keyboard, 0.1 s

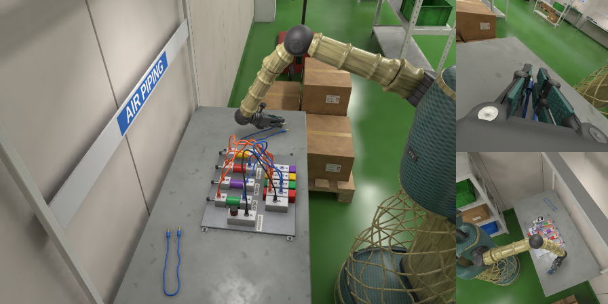R 228 1035 1472, 83 42 35, 43 -10 -90, 13. Base. Camera 1078, -3 64 77, 100 4 0

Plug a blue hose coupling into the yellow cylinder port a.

> a9 r6 s8 k5 q5 j1 x13
